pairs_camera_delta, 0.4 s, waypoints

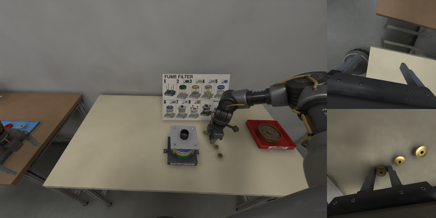R 282 174 763, 0 72 70, -12 69 -71, 36. L -563 195 528, 0 72 70, 5 -69 72, 110. Base. Camera 1520, 0 -72 -69

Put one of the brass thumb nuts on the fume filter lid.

R: position x=+0 y=-3 z=-3 grip=-20 | L: position x=+0 y=+0 z=+0 | base forward=+0 left=+0 turn_left=+0.0
